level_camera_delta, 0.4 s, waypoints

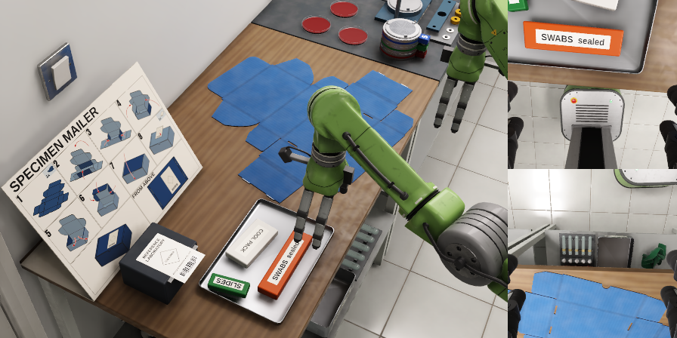R 442 930 1088, 0 100 0, -42 0 -91, 126, tips 18 -74 147, 18 74 147, -18 74 147, -18 -74 147. L 133 957 804, 0 100 0, 42 0 91, 126, tips 18 74 147, 18 -74 147, -18 -74 147, -18 74 147. Base. Camera 1129, 0 72 69, 100 0 0

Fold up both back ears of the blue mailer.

R501501502500500500500 L501500502500500500500 B564399419
